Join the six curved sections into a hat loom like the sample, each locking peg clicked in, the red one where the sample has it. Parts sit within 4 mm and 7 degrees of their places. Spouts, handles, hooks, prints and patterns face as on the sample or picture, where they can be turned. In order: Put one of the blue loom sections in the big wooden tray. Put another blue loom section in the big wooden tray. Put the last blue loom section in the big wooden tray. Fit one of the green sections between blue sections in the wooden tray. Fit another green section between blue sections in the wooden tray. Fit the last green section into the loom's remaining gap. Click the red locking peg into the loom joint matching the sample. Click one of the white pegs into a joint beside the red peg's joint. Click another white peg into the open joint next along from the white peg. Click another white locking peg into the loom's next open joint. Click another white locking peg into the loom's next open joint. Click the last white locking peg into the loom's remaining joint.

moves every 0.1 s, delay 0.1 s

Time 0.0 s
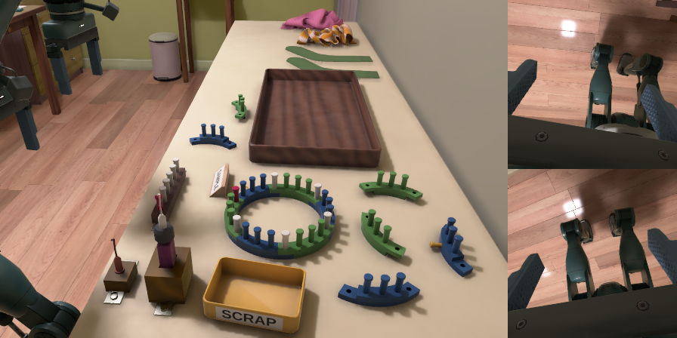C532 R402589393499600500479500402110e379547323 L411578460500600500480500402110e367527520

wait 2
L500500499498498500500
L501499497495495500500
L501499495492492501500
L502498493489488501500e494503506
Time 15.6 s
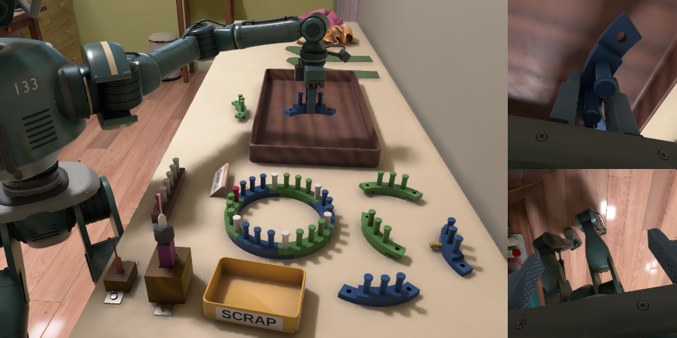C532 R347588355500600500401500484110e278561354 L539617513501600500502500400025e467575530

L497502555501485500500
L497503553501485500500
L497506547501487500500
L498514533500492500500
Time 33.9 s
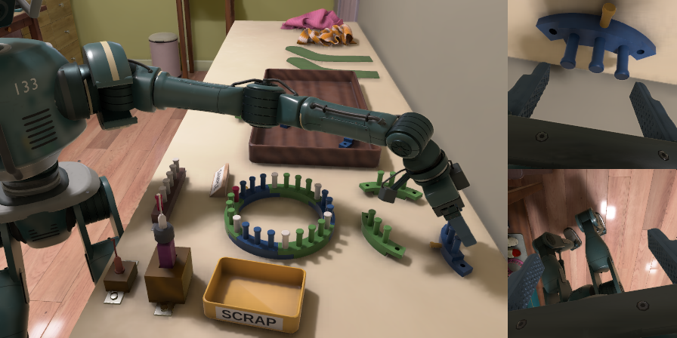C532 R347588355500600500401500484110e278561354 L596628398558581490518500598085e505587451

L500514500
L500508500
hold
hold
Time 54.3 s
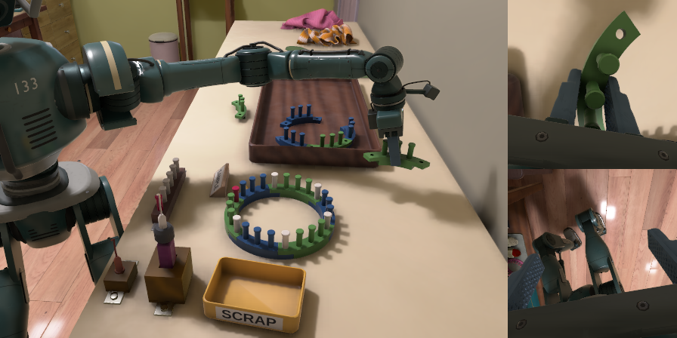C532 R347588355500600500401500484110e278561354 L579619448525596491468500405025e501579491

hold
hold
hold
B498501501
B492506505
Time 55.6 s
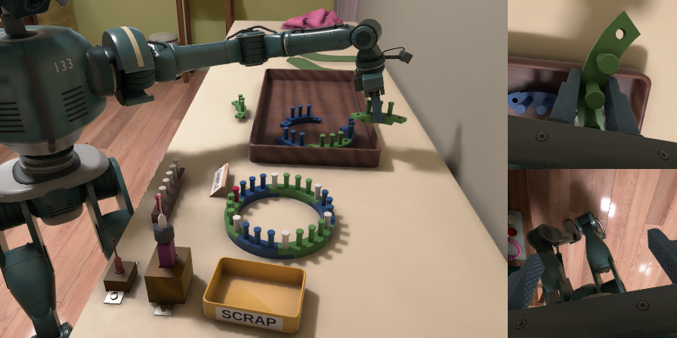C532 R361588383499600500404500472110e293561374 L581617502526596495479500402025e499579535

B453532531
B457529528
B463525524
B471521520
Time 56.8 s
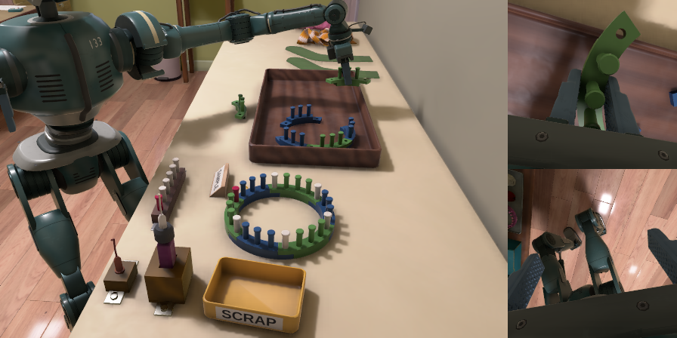C532 R374588418499600500409500459110e308561400 L576617567526596498493500400025e490579588

hold
L497500494500504500500
L494500486500509500500
L489500476500515500500
L486500469500520500500
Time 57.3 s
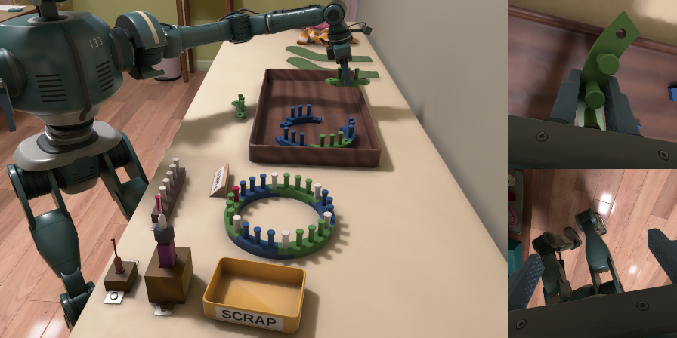C532 R374588418499600500409500459110e308561400 L574617564526596497487500401025e489579589

L482501461500526500500
L480502455500529500500
L481503457500528500500
L483506464500524501500
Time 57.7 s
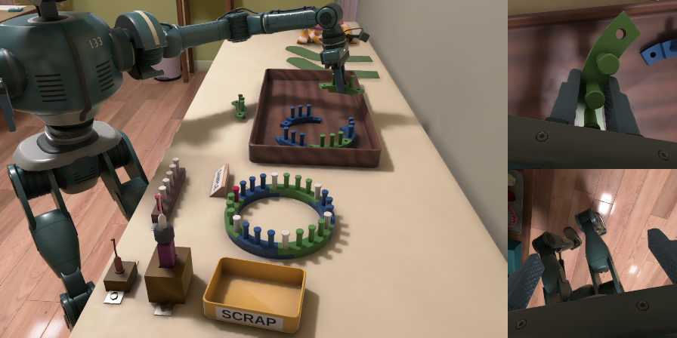C532 R374588418499600500409500459110e308561400 L567618549524596488453501412025e488578590

L489515478500515501500
L495524489500507500500
L499528497
L500528499
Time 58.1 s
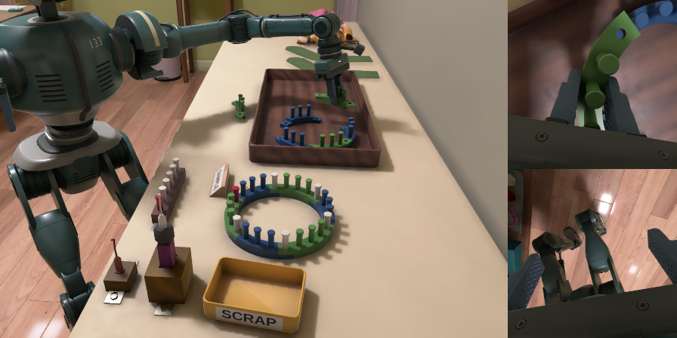C532 R374588418499600500409500459110e308561400 L562624538520597483433501426025e489579589

L500524500
L500519500
L500511501
hold
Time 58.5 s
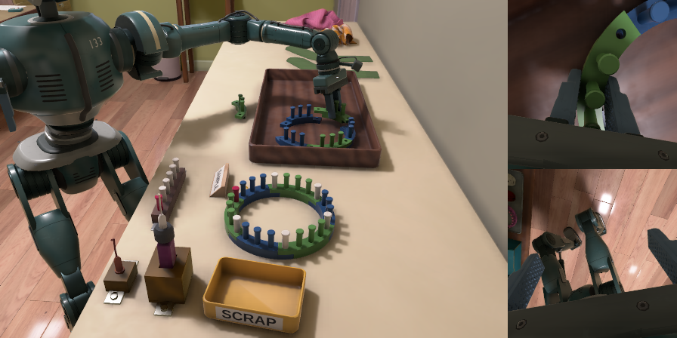C532 R374588418499600500409500459110e308561400 L562634538520597483433500426025e489580590

hold
L500499500
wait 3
L500499499
hold
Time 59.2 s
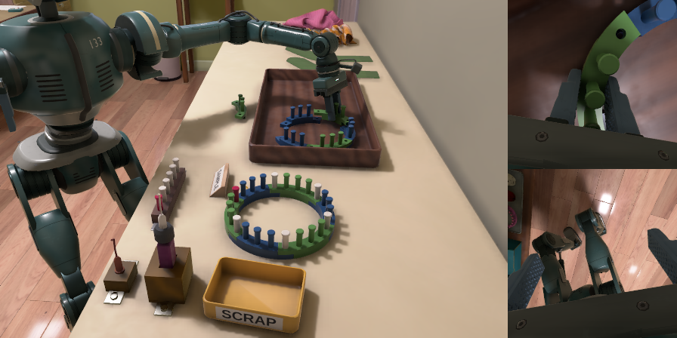C532 R374588418499600500409500459110e308561400 L562635538520596483433500426025e488580590

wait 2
L500501500
L500504500
L500506500499501500500
L500506500
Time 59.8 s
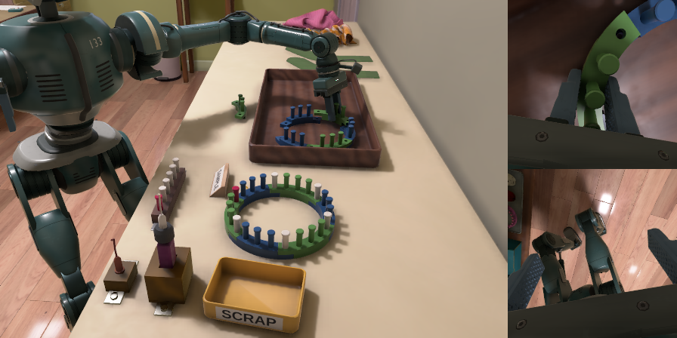C532 R374588418499600500409500459110e308561400 L562636538520596483433500426025e489580590

L499504500
L499503499
L498503498
L498502498
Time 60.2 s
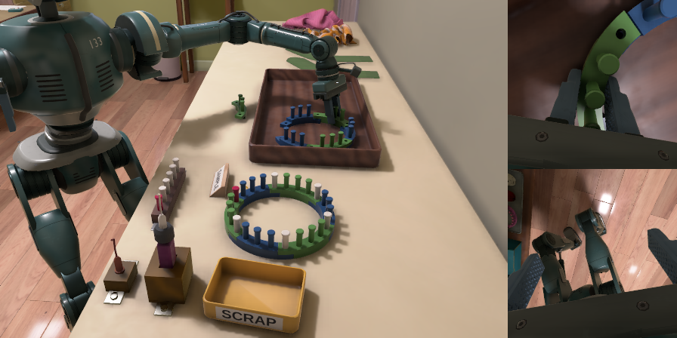C532 R374588418499600500409500459110e308561400 L562638537520596482433500426025e488580590

L499501499
hold
hold
L500500499500500500517
hold
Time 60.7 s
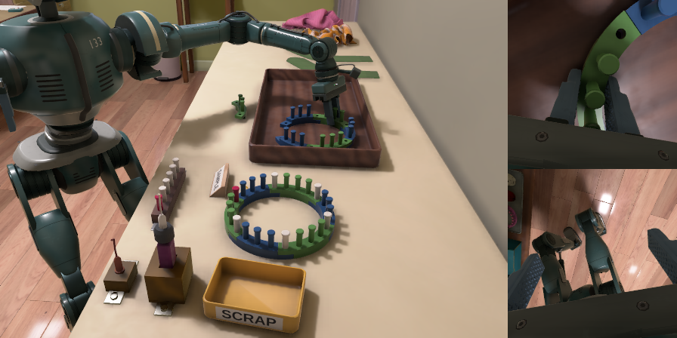C532 R374588418499600500409500459110e308561400 L561639537520596482433500426025e488580590

hold
hold
L499498500
L499490500
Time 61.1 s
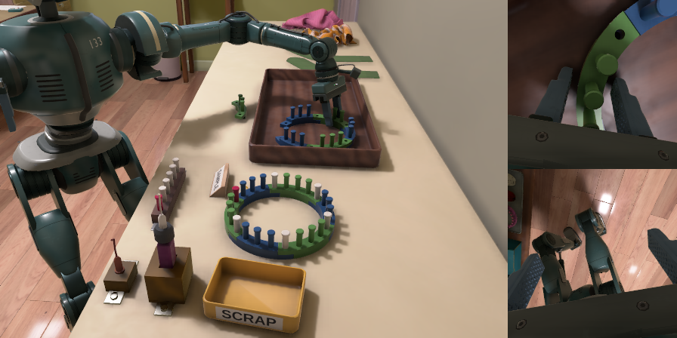C532 R374588418499600500409500459110e308561400 L561639537520596482433500426042e488580590

L500480500
L500467500
L496459502501501501500
L486459507501504502500
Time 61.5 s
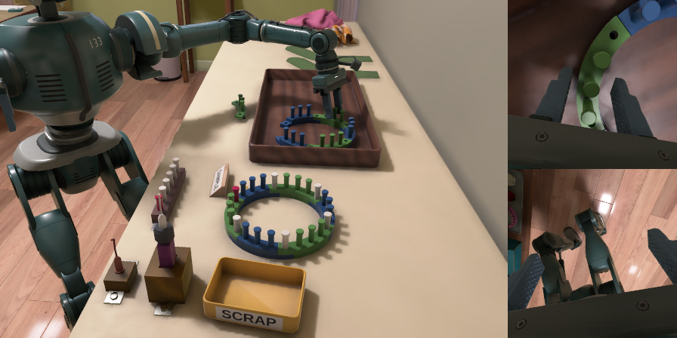C532 R374588418499600500409500459110e308561400 L561631537520596482433500426042e488579590

L474467512502507502500
L461482518503511503500
L453494521504514504500e471483528
L449501523504515504500e467484528
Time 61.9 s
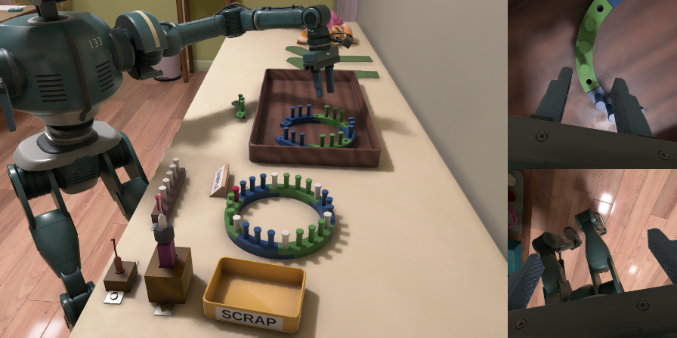C532 R374588418499600500409500459110e308561400 L551617541516597483426500433042e483574596

L449502523504515503506
L449503524505515503500
L449504524505515504500
L449505524505515504500
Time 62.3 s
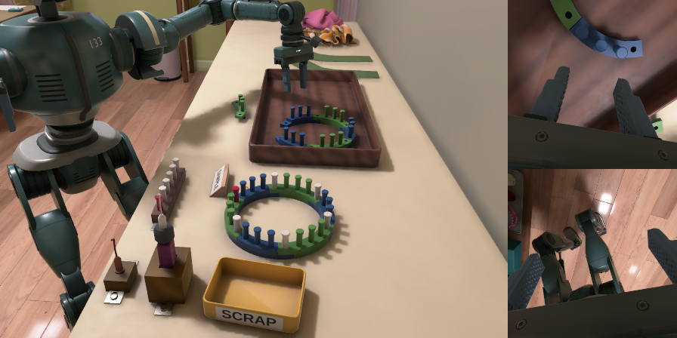C532 R374588418499600500409500459110e308561400 L530617552508599487413501451048e468567608

L449506524505515503500
L449507524505514503500
L451507523505514503500e456496513
L454507522504514502500
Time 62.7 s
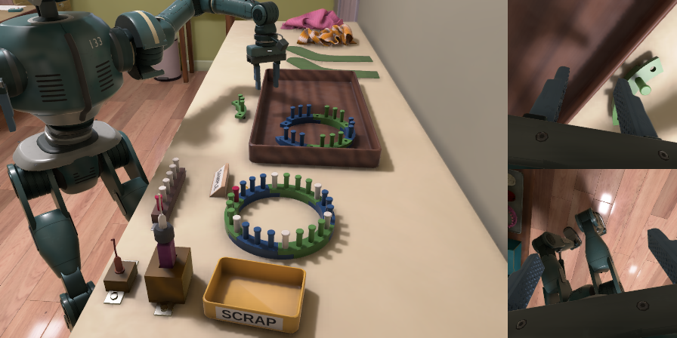C532 R374588418499600500409500459110e308561400 L508619562502600493405500470048e450562615

L461507519504512501500
L473508513503508501500
L486509507502504501500
L495506503
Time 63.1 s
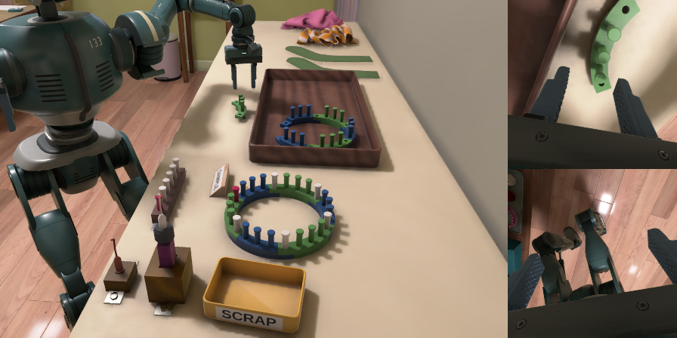C532 R374588418499600500409500459110e308561400 L492622570500600499401500487048e433561618

hold
hold
L501505496500500500494
L501512492
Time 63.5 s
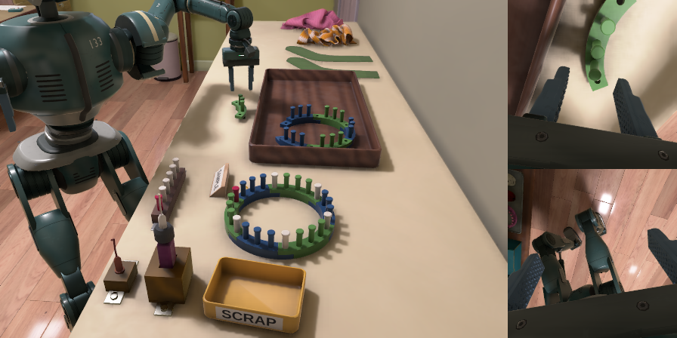C532 R374588418499600500409500459110e308561400 L491624571500600499401500488048e432561618

L502520488
L502524487
L502525489
L501524494
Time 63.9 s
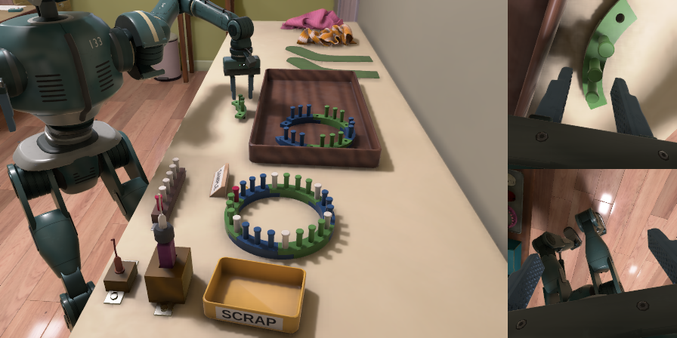C532 R374588418499600500409500459110e308561400 L492631566500600499401500488042e438562617

L500521498
L500516499
L500509500
Le501504500
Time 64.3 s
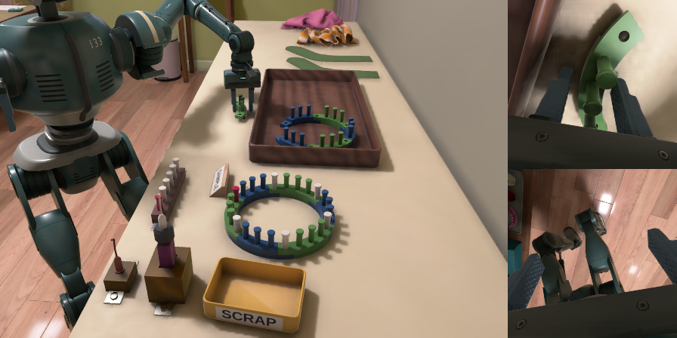C532 R374588418499600500409500459110e308561400 L492640564500600499401500488042e442562617

L500500500
L500500500500501500460
L500500500500501500460
L500500500500500500460
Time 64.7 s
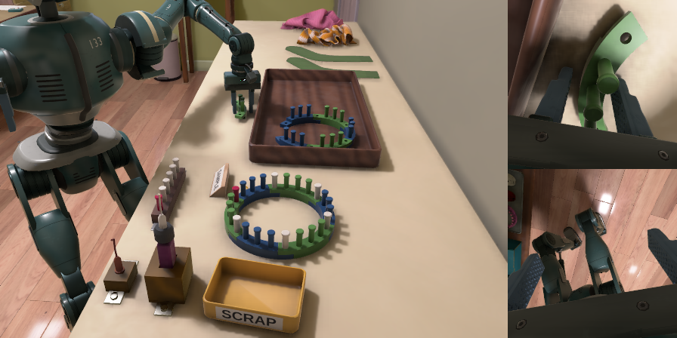C532 R374588418499600500409500459110e308561400 L492641564500600499401500488040e442563617

hold
hold
hold
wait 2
L500491500
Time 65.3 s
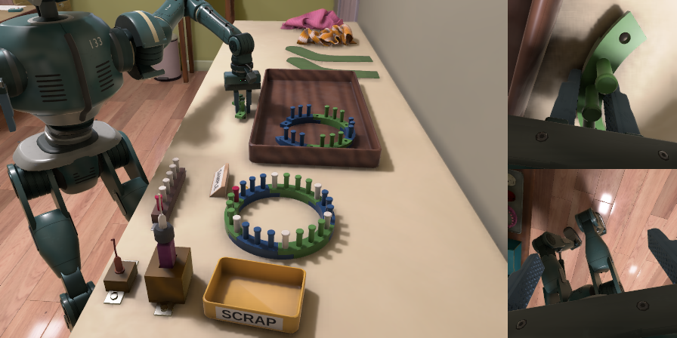C532 R374588418499600500409500459110e308561400 L492641564500600499401500488025e442563617

L500480500
L499467500
L500458499500498500500e491498501
L503459494500490500500e500499500
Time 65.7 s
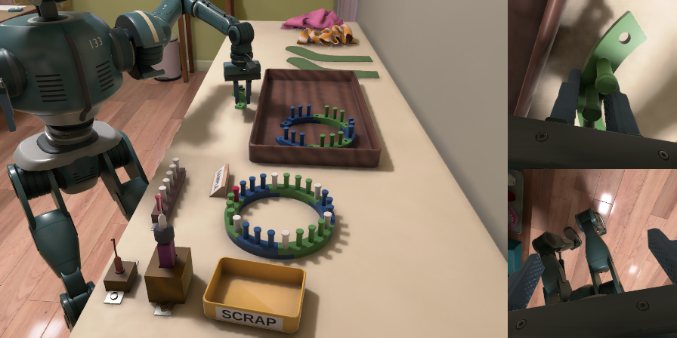C532 R374588418499600500409500459110e308561400 L492631564500600500401500488025e440562617

L507467489500480501500
L510481486500472501500
L511493484500467500500
L511499483500466499500
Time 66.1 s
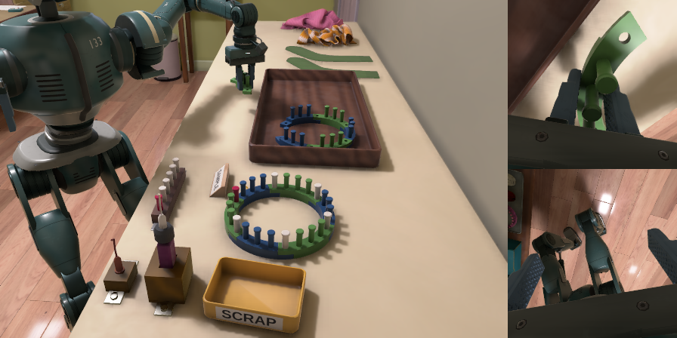C532 R374588418499600500409500459110e308561400 L495619560499600500409499458025e443560616

L511499482500466500500
L511499482500465500500e523499492
L511500483500465500500e523503492
L511499483500465499500
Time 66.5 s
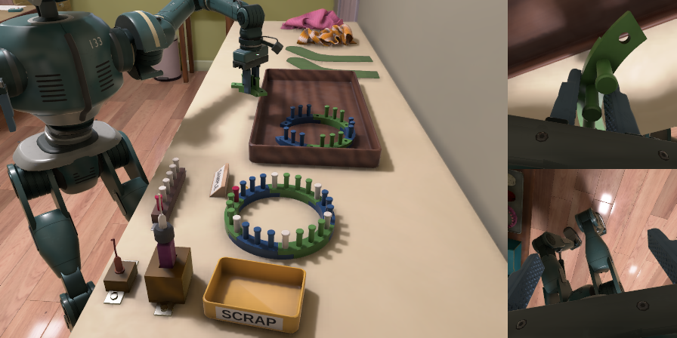C532 R374588418499600500409500459110e308561400 L499619552500600500441500419025e453558613

L511499483500466499500
L511499483500465500500
L511499483499465500500
L511499483499465500500
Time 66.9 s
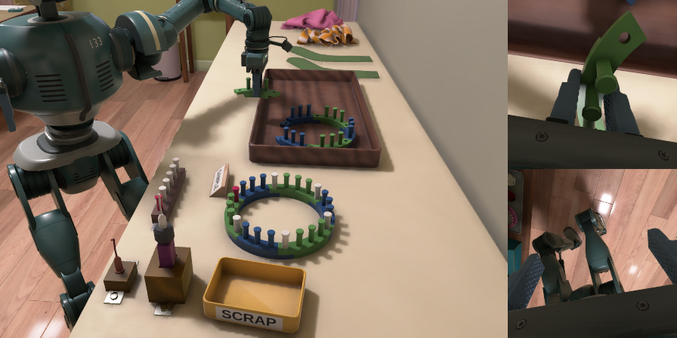C532 R374588418499600500409500459110e308561400 L504619545500600500488500401025e462559609

L511499483500466500500
L511499483500466500500e521511489
L511499483500465500500
L511499483500465499500
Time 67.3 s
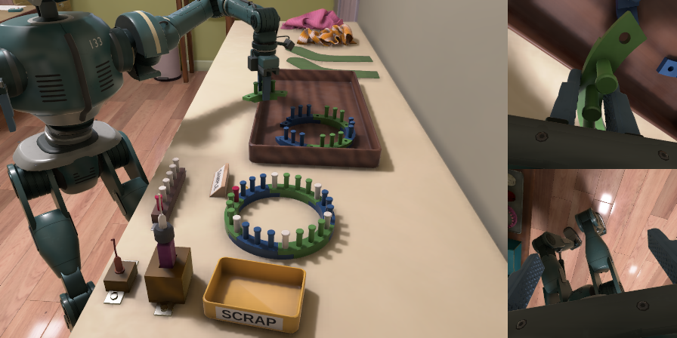C532 R374588418499600500409500459110e308561400 L508618538499600500538500407025e470562604

L511499483500465499500
L511499482499466500500
L511499482499465500500
L511500483500465500500
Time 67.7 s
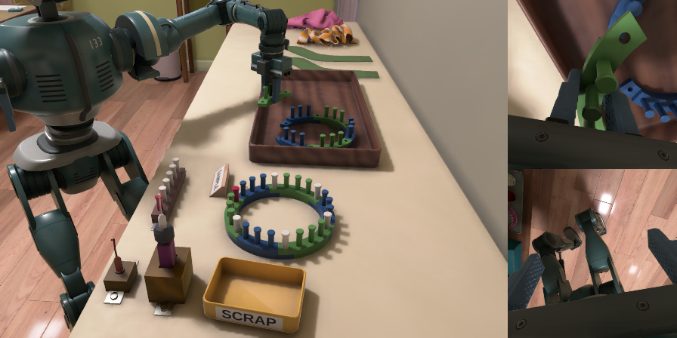C532 R374588418499600500409500459110e308561400 L513618530500600499578500437025e479567599

L510503484500467500500
L508513488500475500500
L506523492500484499500
L503529496500492499500
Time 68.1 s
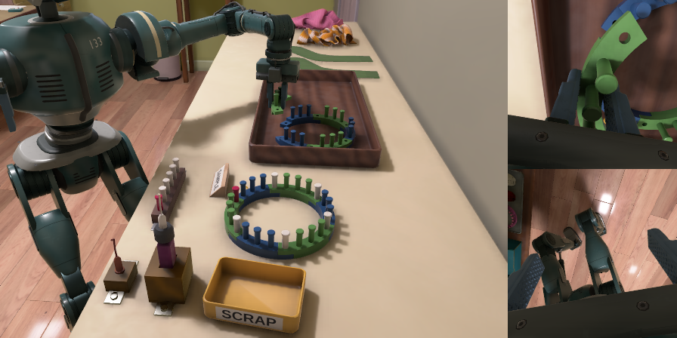C532 R374588418499600500409500459110e308561400 L517622524500600499597500475025e485574593

L500531499
L500527500
L500521500
L500512500
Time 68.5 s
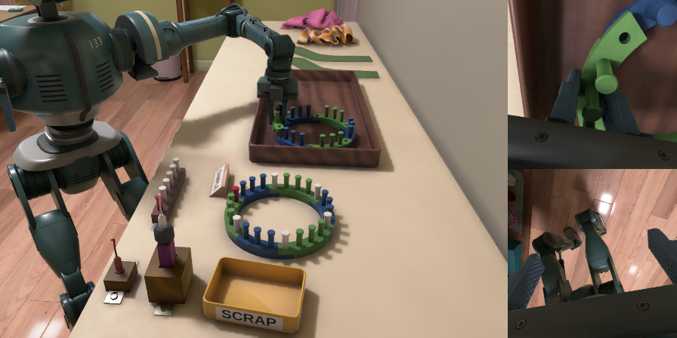C532 R374588418499600500409500459110e308561400 L517634524500600499598500479025e486575593

hold
hold
hold
L500501500
L500503500
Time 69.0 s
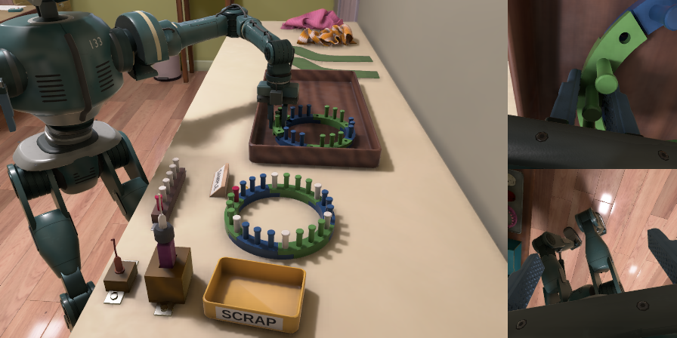C532 R374588418499600500409500459110e308561400 L517636524500600499598500479025e486575593

L500505501500499501500
L501506500
L501505500
L502504500
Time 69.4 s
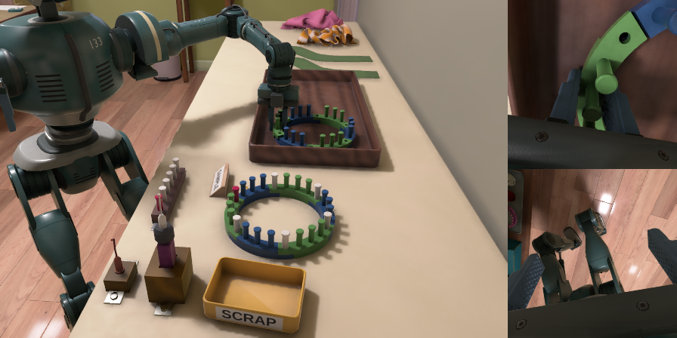C532 R374588418499600500409500459110e308561400 L517638524499600499598500480025e486575593

L502502500
L502502499
L502501499
hold
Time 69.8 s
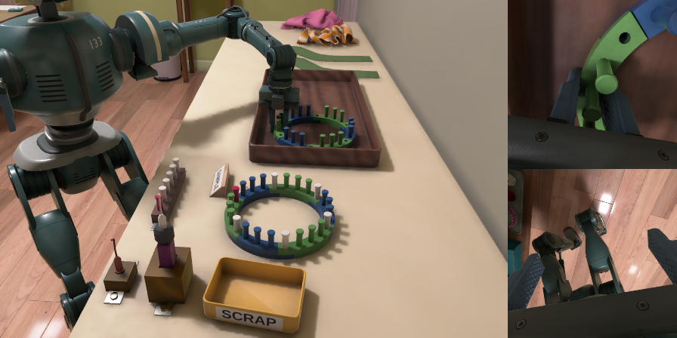C532 R374588418499600500409500459110e308561400 L518639524499600499598500480025e486576592

hold
hold
L500500500500500500517
hold
hold
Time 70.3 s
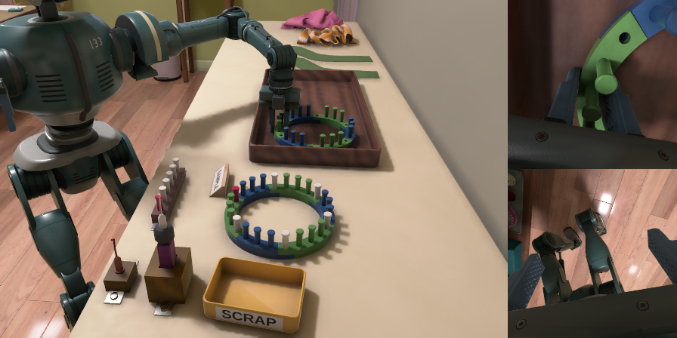C532 R374588418499600500409500459110e308561400 L518639524499600499598500480032e487576592

hold
L500496500
L500488500
L500476500
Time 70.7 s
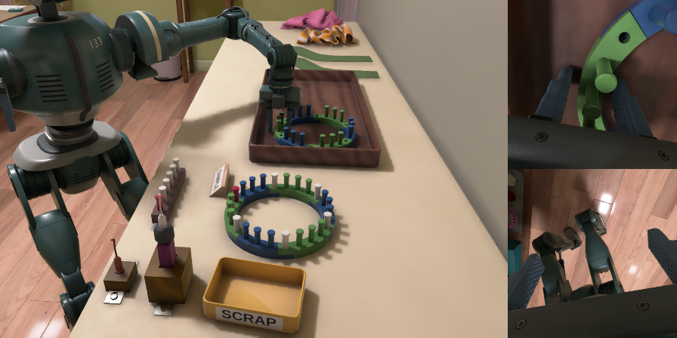C532 R374588418499600500409500459110e308561400 L518638524499600499598500480042e487576592

L500463500
L496457496500504500500
L490460486500512500500
L483471476500522500500
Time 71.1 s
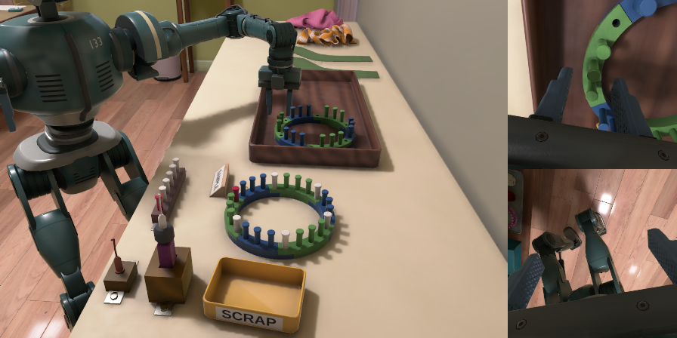C532 R374588418499600500409500459110e308561400 L517623522500600499597500475042e487576592

L477486468501529500500e520525472
L474497463501533500490
L473501461500534501500
L473502462500535501500e516514464
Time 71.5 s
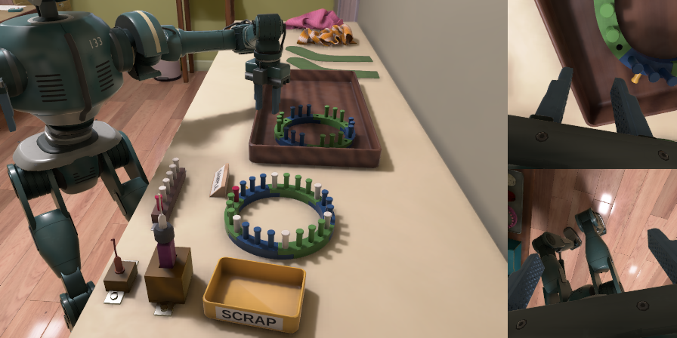C532 R374588418499600500409500459110e308561400 L508617509500600500578500437036e494586581

L473501462500535500500e514503466
L473500462500534500500e513497464
L472501462500534501500e512493463
L473501462500534501500e510489462
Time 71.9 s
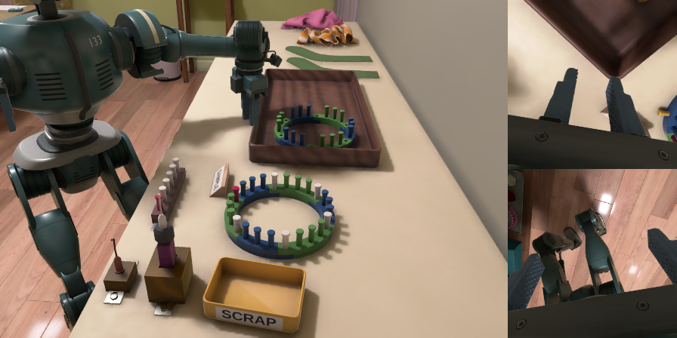C532 R374588418499600500409500459110e307560400 L496617493500600500537500407032e500589565

L473501462499534500500e508486462
L473501461499534500500e506486460
L473502462500534500500e504486460
L473502462500534501500e501489458
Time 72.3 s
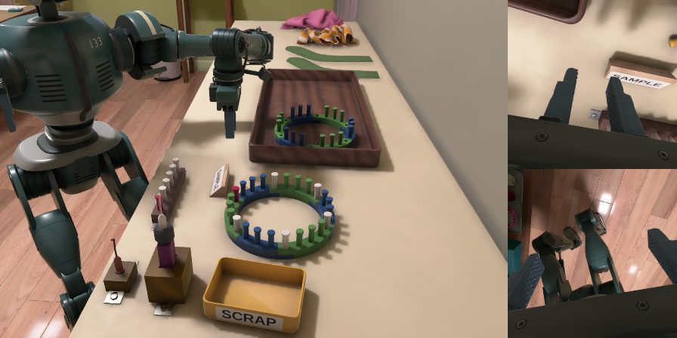C532 R374588418499600500409500459110e308561400 L484618476500600501487501401032e504584549

L473503462499534501500
L473503462499535501500e496496457
L473503462499535500500e492490457
L473503462499534500500e490491458
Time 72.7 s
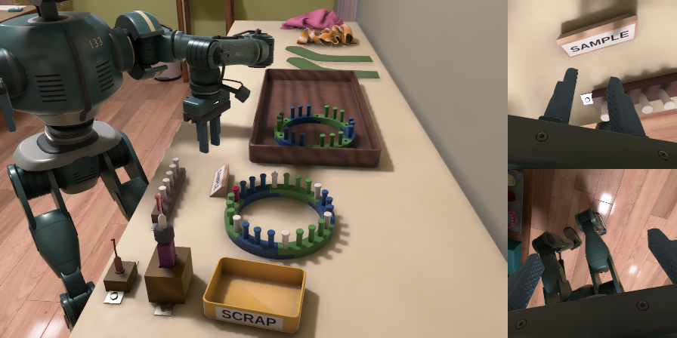C532 R374588418499600500409500459110e308561400 L473619461500600501440500420032e503580530

L473504462500534500500
L473504462500534500500
L473504462499534500500
L474504463499534500500
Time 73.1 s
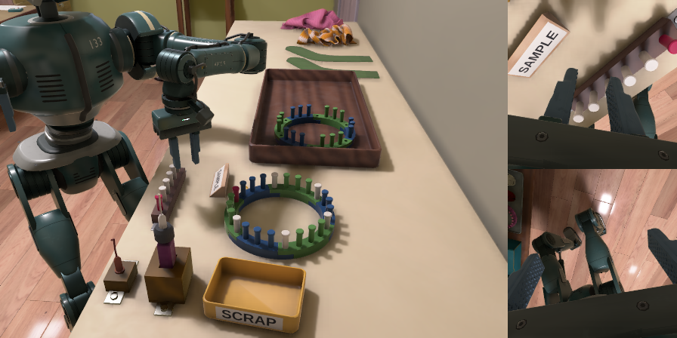C532 R374588418499600500409500459110e308561400 L461620444500600501409501458032e498578512

L475504465499532500500
L479504471499526500500
L486505480500518500500
L492505489500511500500
